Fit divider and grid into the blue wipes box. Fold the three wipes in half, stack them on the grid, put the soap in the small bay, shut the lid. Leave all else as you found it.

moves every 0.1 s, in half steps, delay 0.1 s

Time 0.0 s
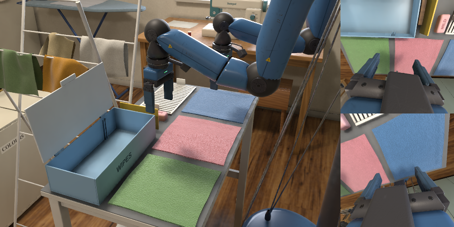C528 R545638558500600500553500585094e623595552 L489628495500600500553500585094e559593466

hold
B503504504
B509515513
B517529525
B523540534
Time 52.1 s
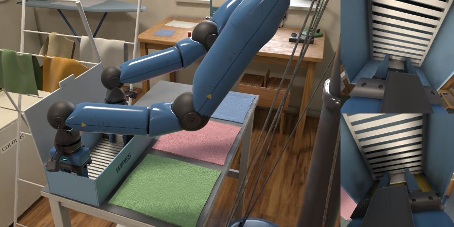C528 R454664497500600500407500537043e527579518 L431664439500600500593500464043e510602438

R504504502
hold
L500502500
R500500500500500500500
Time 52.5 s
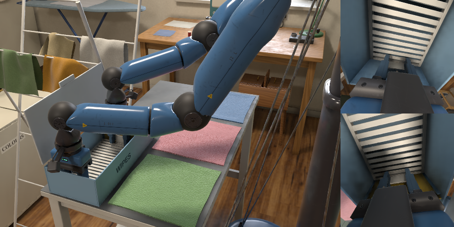C528 R454664497500600500407500536043e526579518 L431664439500600500593500464043e511602438

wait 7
R500498500500500500513 L500502500499498498513
R500500500
hold
hold
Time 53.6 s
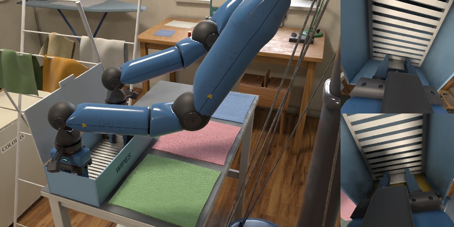C528 R454664497500600500407500536051e527579518 L431664439500600500593500464043e511602438

hold
L500500500500500500500
hold
R500490500 L501488502
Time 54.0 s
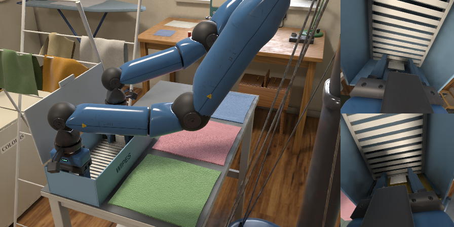C528 R454664497500600500407500536056e527579518 L431665439501600500593499464056e510602438

R500476500502500499500 L501474502
R501452497 L501448504
R500426493 L503422508
R508416490501502502500 L512416507
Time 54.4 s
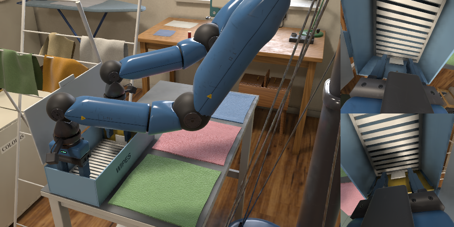C528 R454656497500600500407500536056e528581518 L431656440500600500593499464056e511602438

R520426484501502502494 L527426501501500502494
R543450471502500503500 L550450493502502503500
R569478459504500507500 L575478483503502505500
R584498453503500508500 L594496478503500508500
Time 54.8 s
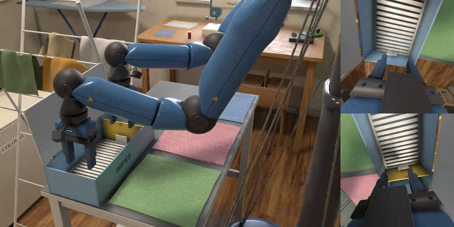C528 R462642491497600502407496537050e539591517 L441642439497600501593503464054e520607438

R587502451503500508500 L598502477503500508500
R588508455499500506500 L597508476503500505500
R586518456493498504500 L593516474
R586528459485498503500 L589526471498500497500
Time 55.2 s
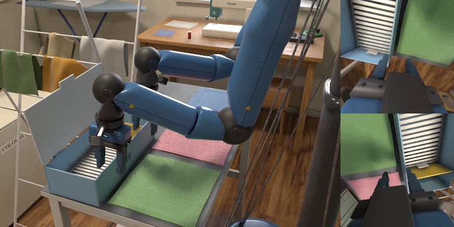C528 R482644480491600501407491537050e556602516 L463644433492600503593508464050e542612437

R585536462478500500500 L585536469497500492500
R581538467476500500500 L581538470496500491500
R572536471477500498500 L572534471496502491500
R556528476482500498500 L555528478497502492500
